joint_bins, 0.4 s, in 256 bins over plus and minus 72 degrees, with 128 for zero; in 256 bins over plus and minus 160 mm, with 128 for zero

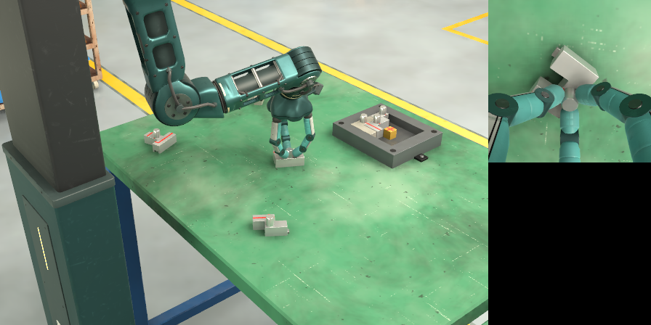R joints 17 1 100 40 -95 101, 398 -22 40, 0 0 -100, -39 -92 0, 12, tips 0 -15 153, 13 8 153, -12 7 153. Torso joints 812. Base. Camera -443 -998 806, 50 69 -53, 80 -60 -2

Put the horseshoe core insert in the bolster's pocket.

128 128 133 128 124 132 0 128 136 123 119 122 121 137 123 121 128 128 128 128
